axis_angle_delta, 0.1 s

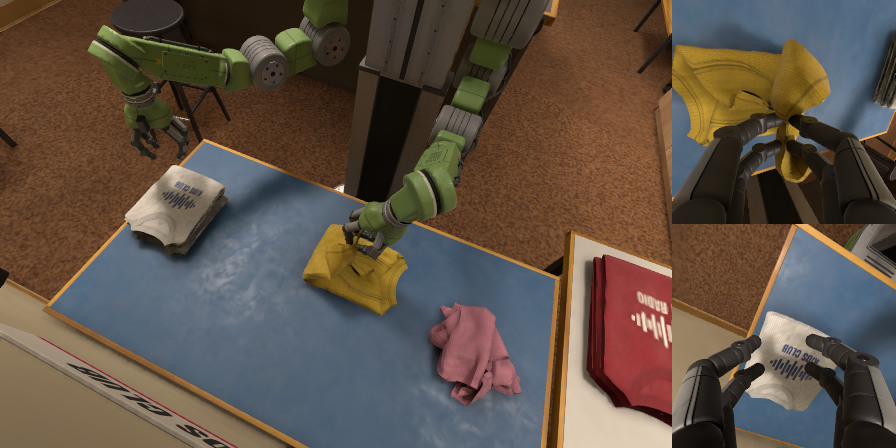R 463 -446 972, 0 0 -100, -47 88 0, 49, tips 19 -32 147, 18 32 147, -18 33 147, -18 -32 147. L 480 86 957, 0 -39 -92, 1 -92 39, 2, tips 18 11 145, 18 -7 143, -18 -8 144, -18 10 145. Base. Camera 858 158 1615, -50 -17 -85, -41 91 6

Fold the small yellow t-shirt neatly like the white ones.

right position: 0.0 0.0 0.0; gripper: 4.9; thumb: 0.0 -0.1 0.0; index: 0.0 0.0 0.0; middle: 0.0 0.0 0.0; ring: 0.0 0.0 0.0
left position: -0.1 2.1 -1.3; rotation: -1.00 -0.07 -0.01 1.8; gripper: 0.0; thumb: 0.0 -2.2 -1.2; index: 0.0 2.8 -1.7; middle: 0.0 2.9 -1.8; ring: 0.0 -3.2 -2.0
base: 0.0 0.0 0.0
